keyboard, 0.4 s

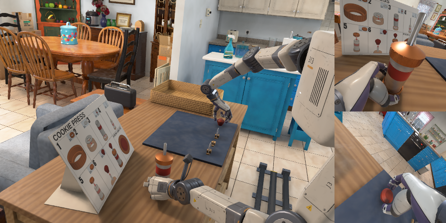R 370 607 1404, 0 100 0, 99 0 -14, 48, tips 15 16 125, 24 79 125, 6 79 125, -10 40 66, -21 39 60. L 31 637 804, 11 67 74, 99 0 -14, 58, tips 15 -10 124, 24 -84 125, 6 -84 125, -11 -43 56, -22 -42 51. Base. Camera 656, 3 38 92, 100 -8 0

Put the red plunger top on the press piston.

R> f3 z2 L> x15
